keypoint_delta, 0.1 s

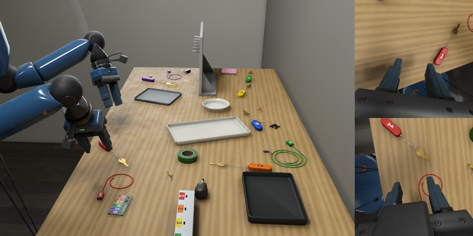R -224 511 927, 16 89 43, 99 -14 -7, 50. L -229 511 1235, 29 87 -39, -47 -23 -85, 46. Base. Camera 617, 0 42 91, 100 1 0

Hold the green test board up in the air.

R502502487506485529499506491 L503503491490487483501492474 B500500500
